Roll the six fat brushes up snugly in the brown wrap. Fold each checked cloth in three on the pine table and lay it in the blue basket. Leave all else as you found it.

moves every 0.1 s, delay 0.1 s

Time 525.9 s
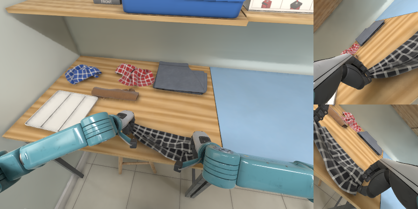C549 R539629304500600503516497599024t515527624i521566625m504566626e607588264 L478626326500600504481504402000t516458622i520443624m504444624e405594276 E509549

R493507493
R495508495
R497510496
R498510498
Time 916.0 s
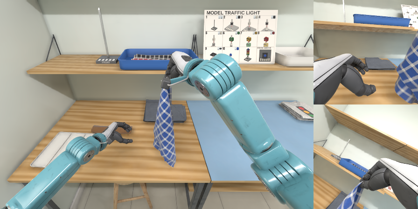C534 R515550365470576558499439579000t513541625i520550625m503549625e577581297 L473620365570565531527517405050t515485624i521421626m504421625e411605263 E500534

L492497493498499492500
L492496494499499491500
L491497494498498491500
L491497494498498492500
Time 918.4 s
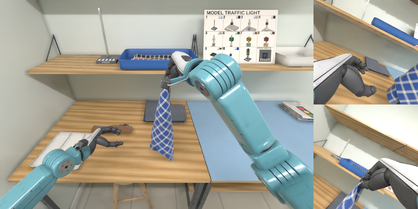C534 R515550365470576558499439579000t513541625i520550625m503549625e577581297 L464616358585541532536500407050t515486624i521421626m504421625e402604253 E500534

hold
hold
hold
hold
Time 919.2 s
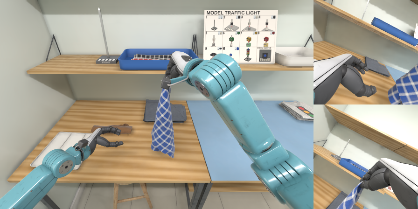C534 R515550365470576558499439579000t513541625i520550625m503549625e577581297 L464616358585541532536500407050t515486624i521421626m504421625e402604253 E500534

hold
hold
hold
hold
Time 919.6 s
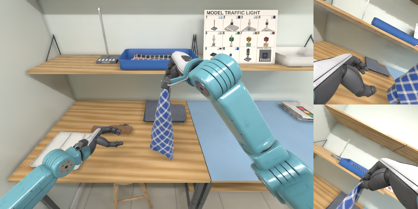C534 R515550365470576558499439579000t513541625i520550625m503549625e577581297 L464616358585541532536500407050t515486624i521421626m504421625e402604253 E500534

hold
hold
hold
hold
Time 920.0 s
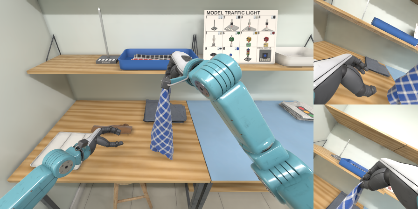C534 R515550365470576558499439579000t513541625i520550625m503549625e577581297 L464616358585541532536500407050t515486624i521421626m504421625e402604253 E500534

hold
hold
hold
hold
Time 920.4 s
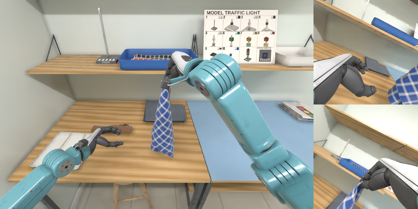C534 R515550365470576558499439579000t513541625i520550625m503549625e577581297 L464616358585541532536500407050t515486624i521421626m504421625e402604253 E500534

hold
hold
hold
hold
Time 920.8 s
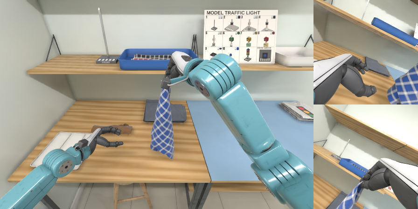C534 R515550365470576558499439579000t513541625i520550625m503549625e577581297 L464616358585541532536500407050t515486624i521421626m504421625e402604253 E500534

hold
hold
hold
R500500500500499499500
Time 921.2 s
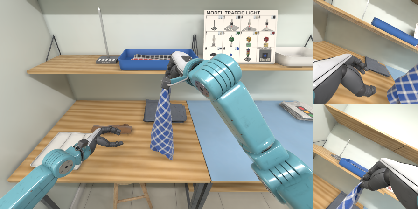C534 R515550365470576558499439579000t513541625i520550625m503549625e577581297 L464616358585541532536500407050t515486624i521421626m504421625e402604253 E500534

R500500500500497498500
R499499501501494497500
R499499500501492497500
R499499500502491496500
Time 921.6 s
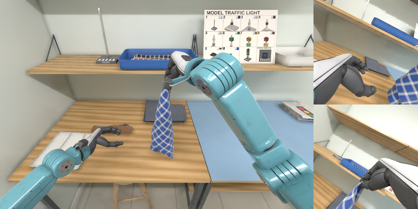C534 R515550365468576556491439578000t512541625i520550625m503549625e579580297 L464616358585541532536500407050t515486624i521421626m504421625e402604253 E500534

R499499500502489495500
R498499501502488495500
R499499501502489495500
R499498500502489495500
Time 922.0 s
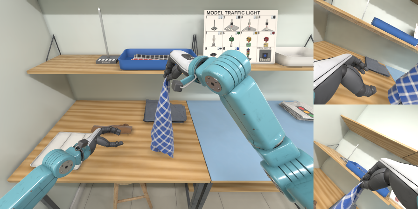C534 R514549365465577553474438574000t512541625i520550625m503549625e584578297 L464616358585541532536500407050t515486624i521421626m504421625e402604253 E500534

R498498500501489495500
R498499501501489495500
R498499501502488495500
R499499501502488496500
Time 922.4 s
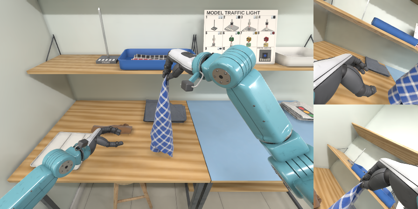C534 R513549365463579549460439568000t512541625i520549625m503549625e587575298 L464616358585541532536500407050t515486624i521421626m504421625e402604253 E500534

R499499500501488497500
R499499501500488497500
R499499501500488497500
R499499501500488498500
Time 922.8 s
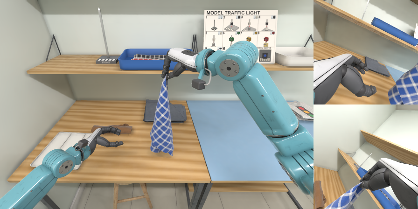C534 R512548365458580543443440557000t512541625i520549625m503549625e589572298 L464616358585541532536500407050t515486624i521421626m504421625e402604253 E500534

R499499501500488499500
R499499501500488500500
R499500501499488500500
R499500501499487499500
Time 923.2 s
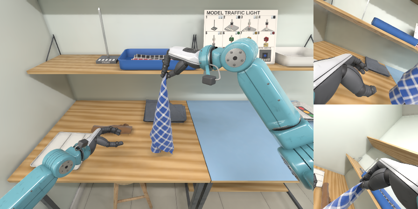C534 R512548365452581534434441546000t512541625i520549625m503549625e589570299 L464616358585541532536500407050t515486624i521421626m504421625e402604253 E500534

R499499501500487499500
R500498501500488499500
R500499501499488499500
R499499501499488499500
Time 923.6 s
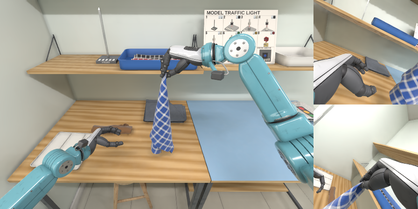C534 R511548365448582524425442533000t512541625i520549625m503549625e586566301 L464616358585541532536500407050t515486624i521421626m504421625e402604253 E500534

R498500501500488499500
R499499502500488499500
R499499501500488500500
R499499501500488500500
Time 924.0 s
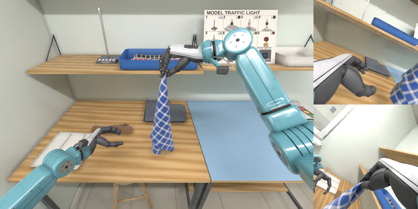C534 R511547366445582515421443521000t512541625i520549625m503549625e581562304 L464616358585541532536500407050t515486624i521421626m504421625e402604253 E500534

R499500501499490499500
R499499500499493499500
R499499500500495499500
hold
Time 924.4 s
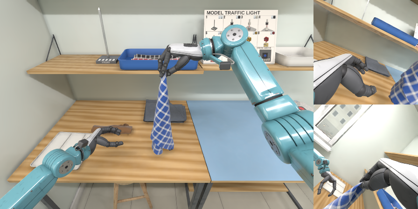C534 R510547365444583507418444510000t511541625i520548625m503549626e577557305 L464616358585541532536500407050t515486624i521421626m504421625e402604253 E500534

hold
hold
hold
hold
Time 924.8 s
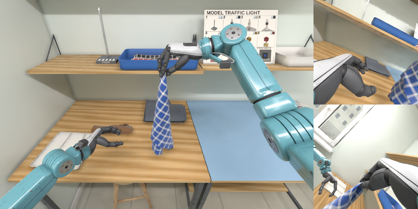C534 R510547365444583507418444509000t511541625i520548625m503549626e577556305 L464616358585541532536500407050t515486624i521421626m504421625e402604253 E500534

hold
hold
hold
hold
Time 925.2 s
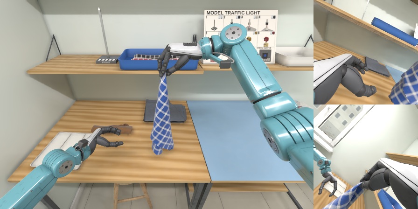C534 R510547365444583507418444509000t511541625i520548625m503549626e577556305 L464616358585541532536500407050t515486624i521421626m504421625e402604253 E500534

hold
hold
hold
hold
hold
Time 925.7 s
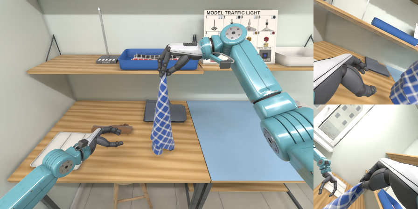C534 R510547366444583507418444510000t511541625i520548625m503549626e577556305 L464616358585541532536500407050t515486624i521421626m504421625e402604253 E500534

hold
hold
hold
hold
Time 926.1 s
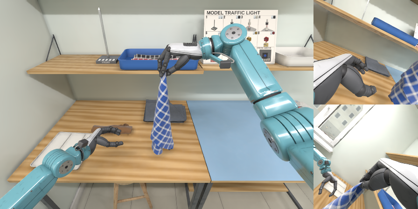C534 R510547366444583507418444510000t511541625i520548625m503549626e577556305 L464616358585541532536500407050t515486624i521421626m504421625e402604253 E500534

hold
hold
hold
Le491492504
Le482483508
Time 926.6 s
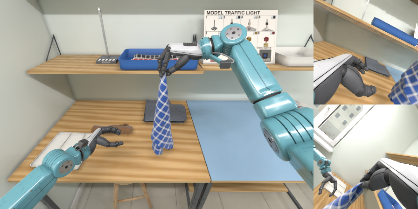C534 R510547365444583507418444510000t511541625i520548625m503549626e577556305 L464616358585541532536500407050t515486624i521421626m504421625e401603254 E500534

L500499500e479478511
Le481477511
Le484478511
Le487480510
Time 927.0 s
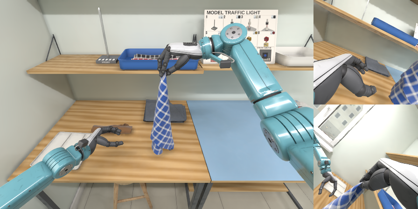C534 R510547365444583507418444509000t511541625i520548625m503549626e577556305 L464616358585541533536500407050t515486624i521421626m504421625e393594258 E500534

Le489481510
L500500500e491482509
Le492483509
Le493483509
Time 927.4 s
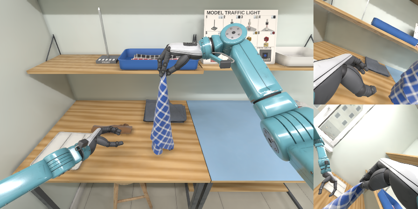C534 R510547365444583507418444509000t511541625i520548625m503549626e577556305 L464616358585541533536500407050t515486624i521421626m504421625e389586262 E500534

L500500499e495487507
R500500500500502500500 L501501498500500499500e498494502
R501501500500504501500 L502502497e500502498
R501501499500507501500 L504501495500499499500e502506496
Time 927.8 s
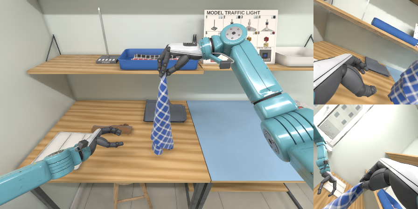C534 R510547366444583508418444512000t511541625i520548625m503549626e578558305 L465616357585540533536500407050t515486624i521421626m504421625e388584263 E500534

R501502499500510500500 L505502493500498499500
R501502499500511500500 L505502492500497499500
R501503499500512500500 L505503492501497499500
R501502499500512500500 L506503492501497499500
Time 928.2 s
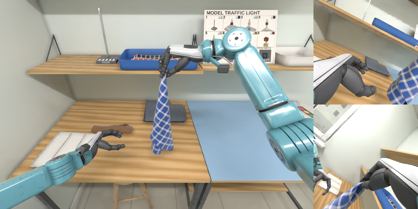C534 R511548366447583519422444527000t512541625i520549625m503549625e583563303 L467618353585539537540500408050t515486624i521421626m504421625e389588260 E500534

R501502499501512501500 L506503492500497499500
R501502499501513501500e514508494 L506503491500497499500
R501501498500513501500 L506503491501496499500
R501501498500512501500 L506503492501496499500
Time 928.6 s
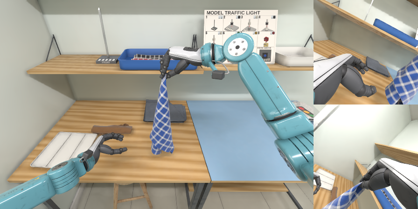C534 R511549365450582528428443539000t512541625i520549625m503549625e588567300 L469619350583538540544500410050t515486624i521421626m504421625e391593256 E500534

R500502499500512500500 L506502492500497499500
R500502499500512500500 L507502492500497499500
R501503499500512500500 L507502493501497499500
R501503499500513500500 L507503492501497499500
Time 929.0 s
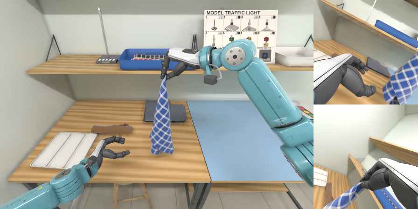C534 R512550365456582537437442553000t512541625i520549625m503549625e591569299 L472620347582536545548500412050t515486624i521421626m504421625e394597253 E500534

R500502499500513500500 L507502493500496499500
R500501499500512500500 L507502493500496499500
R500502499500512500500 L508502492501497499500e507508495
R500503499500513501500 L507502493501497499500
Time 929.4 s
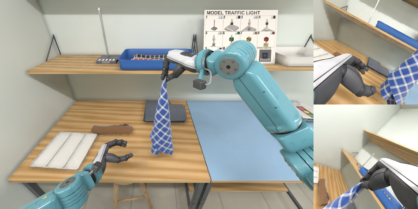C534 R512551365463582544447442562000t512541625i520549625m503549625e590571298 L475620344580535549552500415050t515486624i521421626m504421625e397601250 E500534

R499503499500513501500 L508502493500496499500
R499502499500512501500 L508502493500496500500
R498502499500512501500 L508502493501496500500
R498503499500512501500 L508501494501496499500
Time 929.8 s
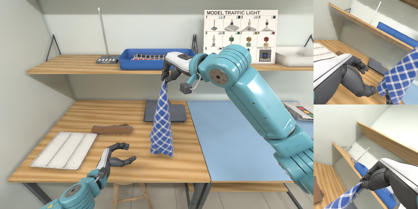C534 R512552365471581551462441572000t513541625i520549625m503549625e587573298 L479621341577534555558500419050t515486624i521421626m504421625e401605248 E500534

R498503499500513501500 L508501494500496499500
R498503498500513501500 L509501494500497499500
R497504498500512501500 L509502493501497499500
R497504499499512501500 L508502494501496500500
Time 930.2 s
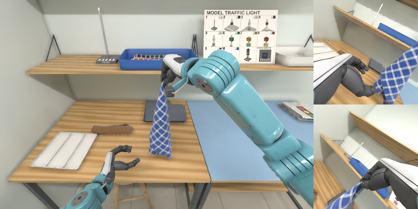C534 R511553365479581555477441577000t513541625i520550625m503548625e582575299 L482622338574533559562500422050t515486624i521421626m504421625e406609245 E500534

R497503499499513501500 L508501494500496500500
R497503499500513502500 L509501494500496499500
R497503499500512502500 L509501495501496499500
R497504499500512501500 L509501495501496500500
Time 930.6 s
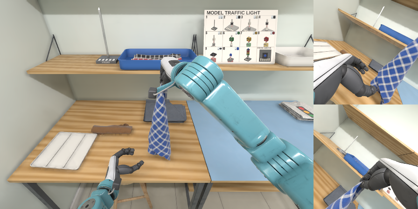C534 R511555364487581558493441581000t513541625i520550625m503548625e575576300 L486622336571531563567500426050t515486624i521421626m504421625e412613243 E500534

R497503499500513501500 L510501495500496500500e512506498
R497503499499513501500 L510501495500496499500
R497503499500512502500 L509501496501496499500
R497503499500512502500e486497502 L509502496501496499500
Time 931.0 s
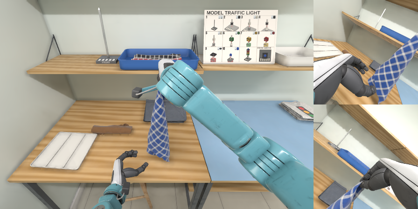C534 R510556364496580559510441580000t513541625i520550625m503547625e568575301 L490623335567530568571500430050t515486624i521421626m504421625e418616241 E500534

R498503498501512502500 L510502496500497500500
R497503499501512502500 L510502496500497500500
R497503499501512502500m501497498 L510501497500496500500
R497502499501513502500 L510501497500496499500
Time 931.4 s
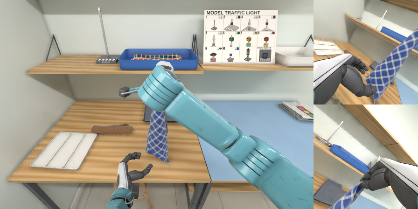C534 R509557363505580560526441576000t514541625i520550625m504547625e561574301 L494623333563530571575500434050t515486624i521421626m504421625e425618239 E500534

R497503499501513503500e485494501 L510501497501496499500
R497503499501512503500e488490503 L510501497501496500500
R497503499501512502500e490487503 L511501497500496500500
R497503499501512502500e489485503 L511501497500496499500
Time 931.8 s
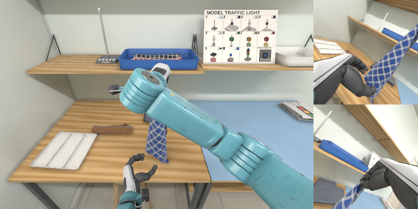C534 R508558363512579560540441570000t514541625i520550625m504547624e555570302 L498623332560529575578500438050t515486624i521421626m504421625e432620238 E500534

R497502499501512502500 L510501497500497499500
R498502499501510502500e479504495 L509501497500497500500
R498502500501509502500e477513491 L507500498501497500500
R499503500500507502500e482511492 L505500499
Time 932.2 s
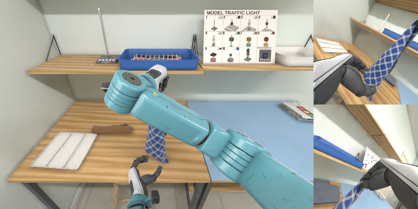C534 R507560363519579559553442561000t514541625i520550625m504547624e547570300 L502624331556528578581500442050t515486624i521421626m504421625e438621237 E500534

R499501499500504501500 L504500499500499500500
hold
R500500500
hold
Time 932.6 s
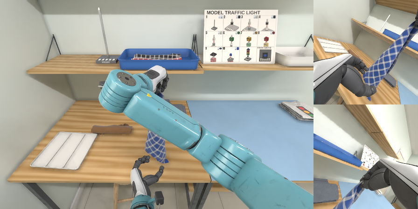C534 R507560363520579558555442560000t514541625i520550625m504547624e545571299 L502624331555528578582500442050t515486624i521421626m504421625e439621237 E500534

hold
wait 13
R501497500500499499500 L500501501
R501495501500497499500 L500501501500501500500
R502491502500495499500e510494504 L500502502500502500500
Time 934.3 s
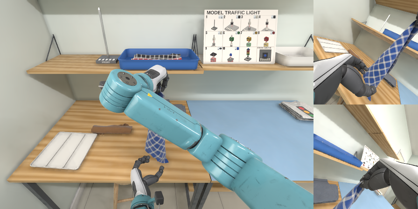C534 R507558363519579559552441562000t514541625i520550625m504547624e546571300 L502624331556528578581500441050t515486624i521421626m504421625e439621237 E500534

R502489502500493498500e515491506 L499503502500502500500
R503486501501491497500e518489508 L499504503500503500500
R503484502501490497500e521487508 L499504503499503500500
R503483502500489497500e522484508 L499504504499503501500
